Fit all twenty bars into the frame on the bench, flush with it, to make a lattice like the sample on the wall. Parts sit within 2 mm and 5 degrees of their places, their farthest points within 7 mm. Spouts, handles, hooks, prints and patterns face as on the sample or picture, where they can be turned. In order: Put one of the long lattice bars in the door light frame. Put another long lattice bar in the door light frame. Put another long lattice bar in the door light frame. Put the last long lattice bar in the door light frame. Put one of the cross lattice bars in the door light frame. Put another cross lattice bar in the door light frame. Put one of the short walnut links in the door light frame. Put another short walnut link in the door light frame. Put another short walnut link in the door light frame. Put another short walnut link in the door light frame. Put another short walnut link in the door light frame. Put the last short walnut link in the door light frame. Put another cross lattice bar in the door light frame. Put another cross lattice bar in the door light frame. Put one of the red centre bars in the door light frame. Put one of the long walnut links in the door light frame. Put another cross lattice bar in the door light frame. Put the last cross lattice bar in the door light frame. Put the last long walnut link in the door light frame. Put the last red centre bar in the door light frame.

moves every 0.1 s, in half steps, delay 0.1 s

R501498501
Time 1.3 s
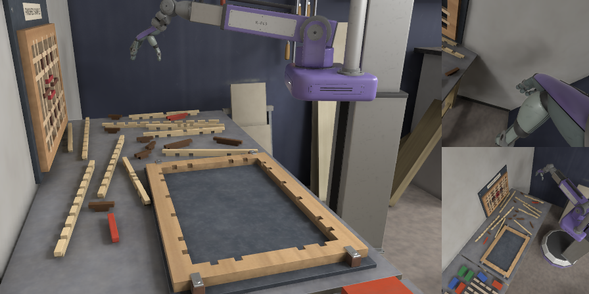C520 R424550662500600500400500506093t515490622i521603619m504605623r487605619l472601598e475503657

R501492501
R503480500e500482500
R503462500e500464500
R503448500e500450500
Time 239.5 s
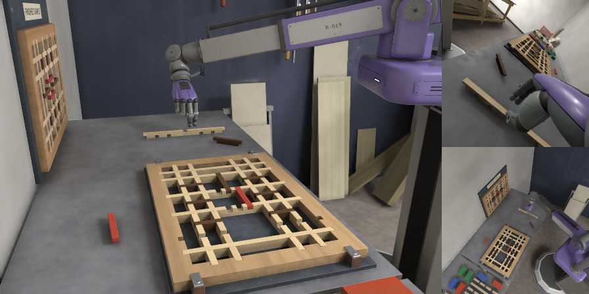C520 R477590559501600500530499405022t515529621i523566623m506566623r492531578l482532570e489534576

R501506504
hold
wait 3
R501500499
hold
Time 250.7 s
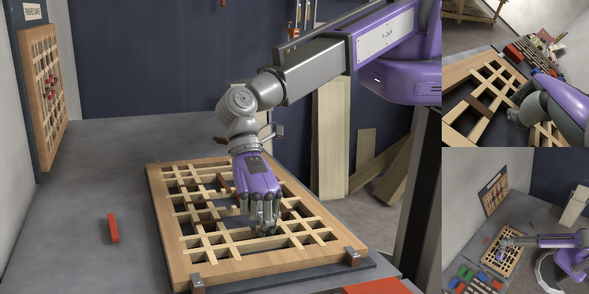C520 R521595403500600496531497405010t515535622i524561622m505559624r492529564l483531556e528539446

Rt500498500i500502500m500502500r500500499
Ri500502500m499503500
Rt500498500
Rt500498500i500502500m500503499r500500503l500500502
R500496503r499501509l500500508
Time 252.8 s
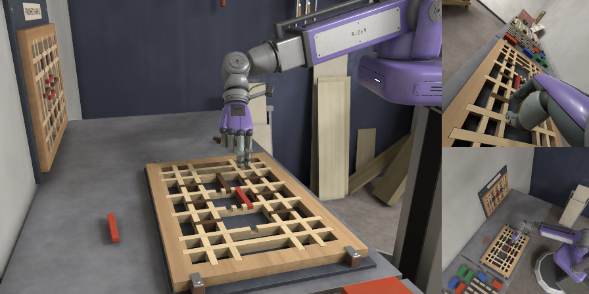C520 R514586465499600498499498400022t515529622i524566623m506566623r492531579l482532570e535530501

R487500613501516499500
R488498615503518500500
R488498615503518500500
R488498615503516500500
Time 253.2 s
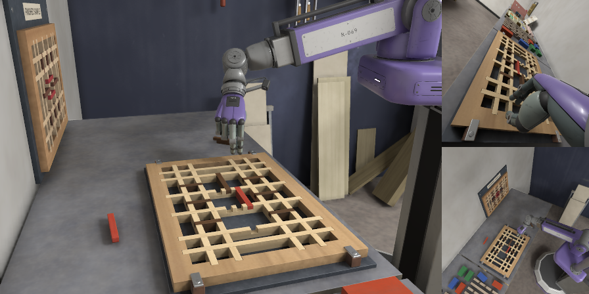C520 R512586487499600498488498401022t515529622i524566623m506566623r492531579l482532570e536529519

R487500616501516499500
R487502613503516500500
R487504613503518500500
R488506612503516500500
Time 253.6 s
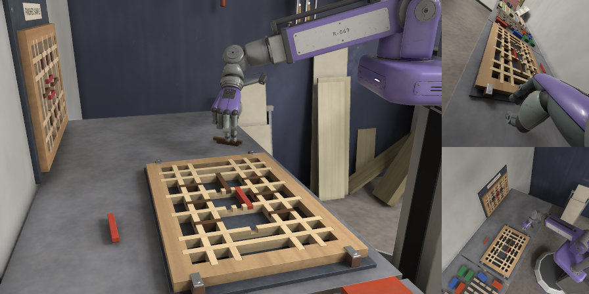C520 R510586510499600499476499403022t515529622i524566623m506566623r492531579l482532570e537529537

R488512603501514499500
R489516591501512499500
R492522562503510500500
R496526538503506500500
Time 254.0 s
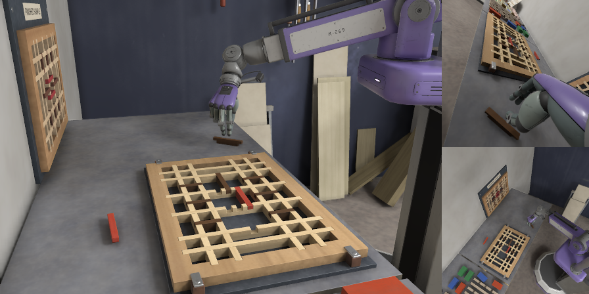C520 R508588530500600499466499406022t515529622i524566623m506566623r492531579l482532570e537531552

R497520517
R499508507
hold
hold
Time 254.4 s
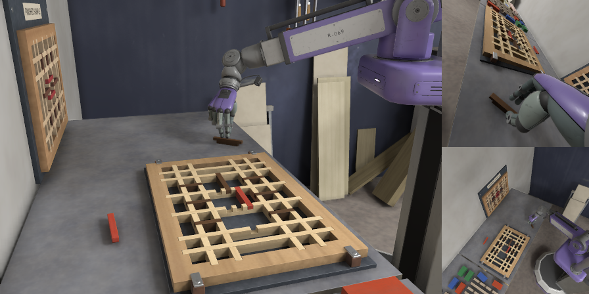C520 R507592535500600500464500407022t515529622i524566623m506566623r492531579l482532570e537534556

R501514501
R501528501t500501500i500496499m500499500
R501528501t500505500i500493499m500495500
R500518500
Rt500504500m500495500
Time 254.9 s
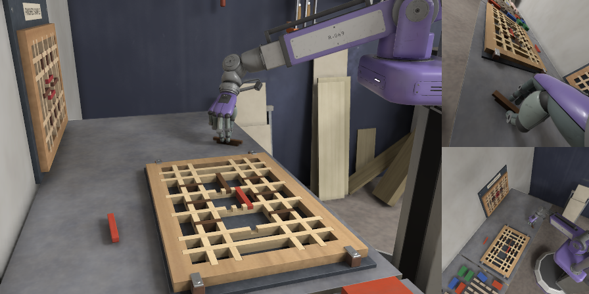C520 R507596535500600500464500407018t515530622i524562623m506565623r492531579l482532570e536537556

Rt500504500i500497499m500495500
Rt500504500i500495499m500495500
R501500501t500499500i500501500m500495500
Rt501503499i499503501m500499499r500500499
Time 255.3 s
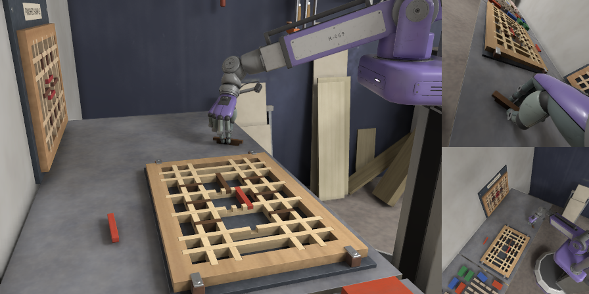C520 R507597535500600500464500407010t515534622i524559622m506559623r492531579l482532570e536538556

Rt501508497i499501500m500498498r500499497l501500498
Rt502513495i499497499m500496497r500499496l501499496
Rt501510496r500499496l502499496
Rm499494498r500499496l502499496
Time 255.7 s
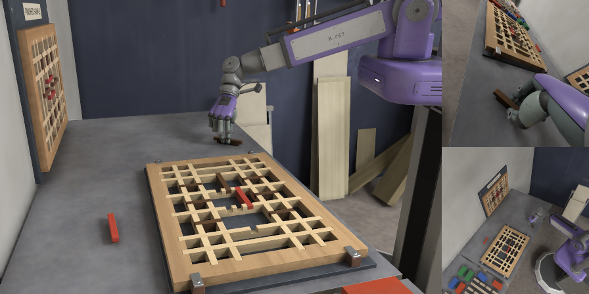C520 R507597535500600500464500407009t516536621i524561622m506559623r492531577l483532568e536538556

Rt500508497i499496499r500499496l501499496
Rr500499496l501499496
Rr500499496l501499496
Rr500499496
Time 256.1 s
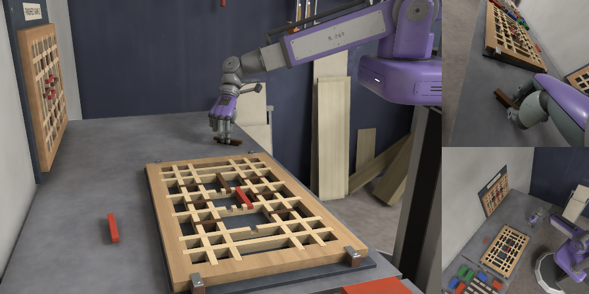C520 R507597535500600500464500407008t515536621i523560622m506558623r492529572l484530563e536538556

R501486501t501513495i499493498m500492496r500499496l500500498
R501464501t501515495m500491496r500499496
R496448484500504500500r500499496l500501499
R485446455499510501500t500515494r500500496l500501499
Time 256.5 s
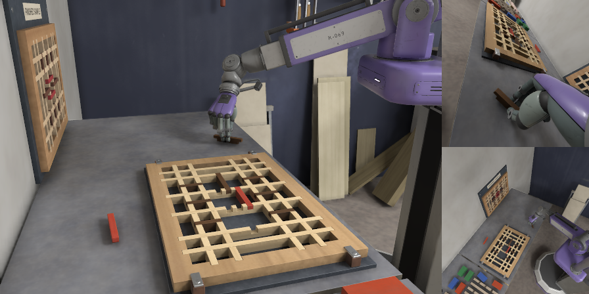C520 R507594535500600500464500407007t515536621i523560622m506558623r492528568l484530559e537536556

R477460424499514501500l500501499
R470476403499518501500l500501499
R468488390499520501500r500501497
R471494384497522503500
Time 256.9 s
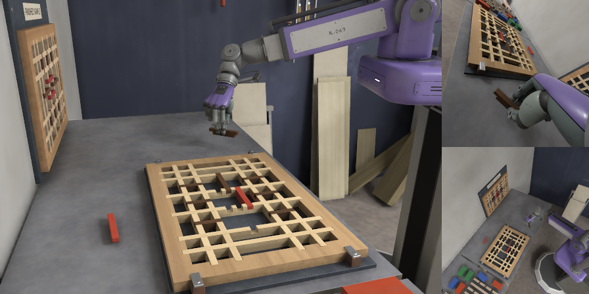C520 R503586522500600500456500410007t515537621i523560622m506558623r492528566l483531557e536529545

R478496383497522503500
R482498381497522503500
R485498381497522503500
R489500380496522504500
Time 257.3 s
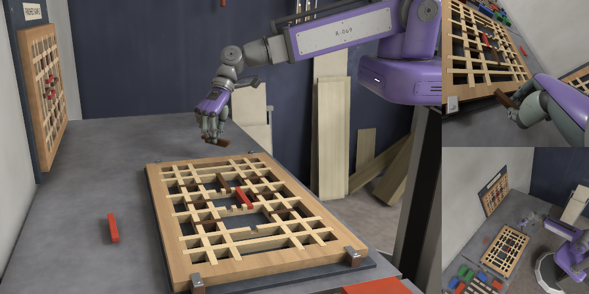C520 R497586499499600500443499418007t515537621i523560622m506558623r492529564l483531556e535529525

R495500380496522504500
R500498383497522503500
R506498383497522503500
R510498381497522503500
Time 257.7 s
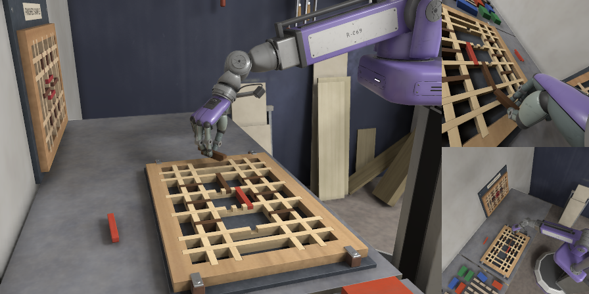C520 R496586475497600499431497427007t515537621i523560622m506558623r492529564l483531556e537530505

R516498381496522504500
R520498382497522503500
R529498385497522503500
R534498385497524503500
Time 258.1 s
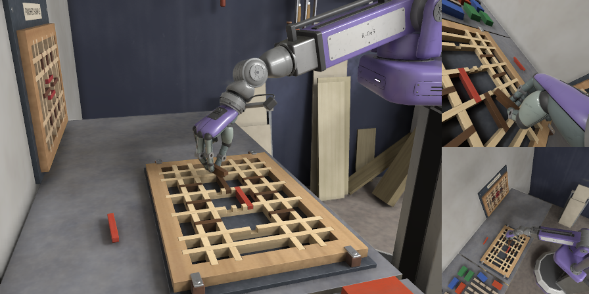C520 R498586451495600498421495439007t515537621i523560622m506558623r492529564l483531556e542530483

R540498388497524503500
R543500391497524503500
R546502399497522503500
R546506413497520503500t500514494m499490495
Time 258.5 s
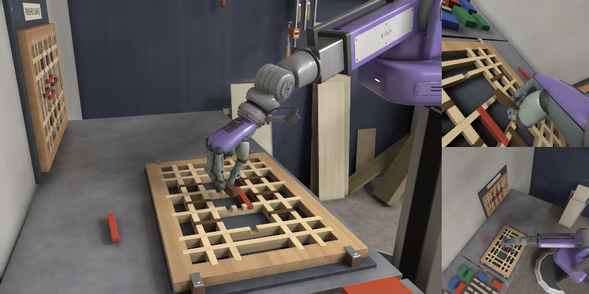C520 R504586431493600499413494450007t515537621i523560622m506558623r492529564l483531556e550531461

R538510436499516501500
R527516459497510500500
R514516480
R506508494499502499500
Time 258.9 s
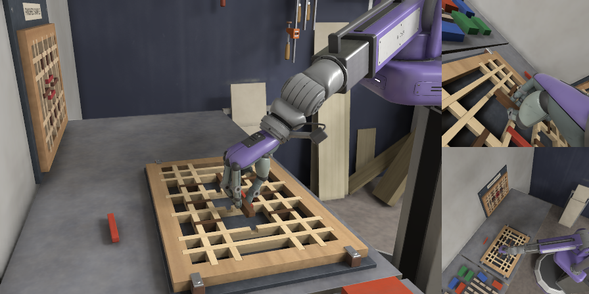C520 R512588414492600499408492462007t515537621i523560622m506558622r492529564l483531556e557533447

hold
R501498501
hold
R501500501
R500502503503502497500
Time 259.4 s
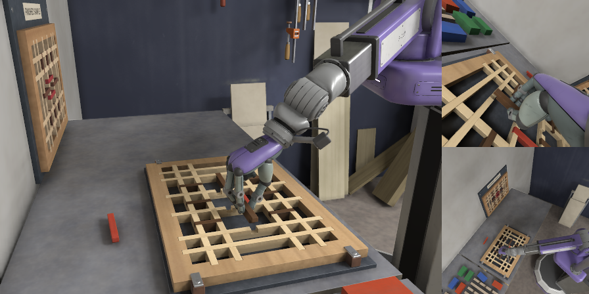C520 R513589413492600498407492463007t515537621i523560622m506558622r492529564l483531556e558534446

R500506503506504494500
R500508500
R501512501500502497500
R500514503t499514495
